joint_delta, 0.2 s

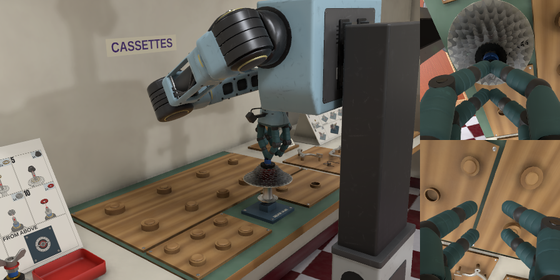R joints 55 74 -80 134 66 -80 42, 338 -242 151, 0 0 -100, 94 33 0, 25, tips 19 -21 131, 19 21 131, -19 21 131, -19 -21 131. L joints 61 1 -94 115 -119 99 98, 227 -78 170, 0 0 -100, 97 -26 0, 0, tips 19 6 131, 19 -6 132, -19 -7 131, -19 6 131. Torso joints 863. Base. Camera -427 887 530, 66 -71 -27, -74 -67 -4

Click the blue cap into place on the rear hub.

R501499501498502499498501t500499500i500500500m500501500r500499500 L494505488492489486494501t500479488i500530480m500528481r500471481 B500500500
